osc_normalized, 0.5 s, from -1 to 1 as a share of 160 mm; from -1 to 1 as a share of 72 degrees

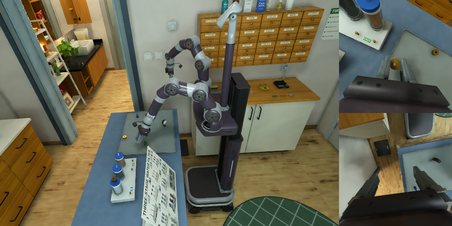R 302 -423 296, 0 0 -100, 0 100 0, 94. L 567 136 126, 51 17 -85, 32 -95 1, 29. Base. Camera 307 1186 1111, 2 -81 -59, -100 2 -6

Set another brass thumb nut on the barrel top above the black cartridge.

[0.001, 0.004, 0.001, 0.000, 0.000, 0.000, -1.00, 0.283, 0.651, 0.216, -0.002, 0.003, 0.123, 0.48, 0.000, 0.000, 0.000]
